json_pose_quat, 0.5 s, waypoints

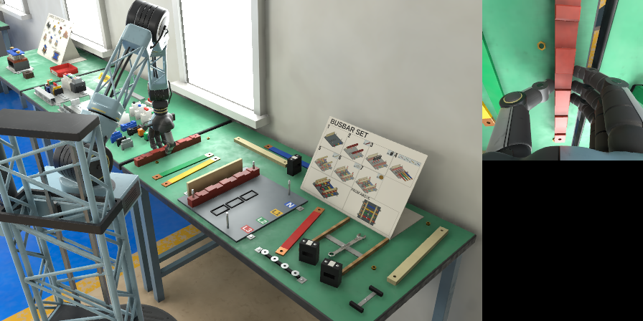R 683 11 32, 3 4 -100, 58 81 5, 26, tips 0 -25 175, 30 24 178, 0 24 178, -30 24 177. Base. Camera -1123 -823 1066, 84 23 -49, 24 -97 -4
{"arm": {"position": [0.683, 0.011, 0.032], "rotation": [0.008, 0.307, 0.951, 0.022], "gripper": 0.026, "thumb": [0.000, -0.025, 0.175], "index": [0.030, 0.024, 0.178], "middle": [0.000, 0.024, 0.178], "ring": [-0.030, 0.024, 0.177]}, "base": [0.000, 0.000, 0.000]}

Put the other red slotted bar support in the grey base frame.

{"arm": {"position": [0.679, 0.005, 0.051], "gripper": 0.009, "thumb": [0.000, -0.003, 0.166], "index": [0.030, 0.010, 0.174], "middle": [0.000, 0.011, 0.174], "ring": [-0.030, 0.012, 0.174]}}
